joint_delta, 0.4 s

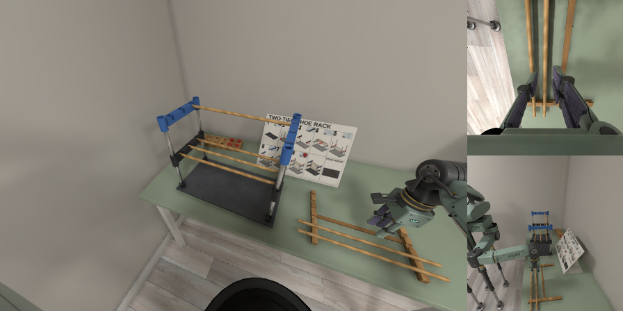R joints 90 97 -86 99 -83 93 -81, 621 -332 125, 0 0 -100, 100 1 0, 28. Torso joints 606. Base. Camera 236 29 625, 72 26 -64, 34 -94 0

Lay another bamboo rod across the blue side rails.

R499478490483507494488500 B500500500
